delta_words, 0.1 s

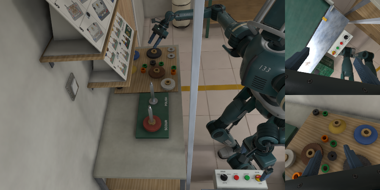R -46 947 1314, -60 71 -37, -51 1 86, 54. L 320 894 413, 0 100 0, -31 0 95, 110. Base. Camera 1906, -9 74 67, 99 12 0

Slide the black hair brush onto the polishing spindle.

R right 3 down 31 away 45 cw 3 L right 0 B500500500
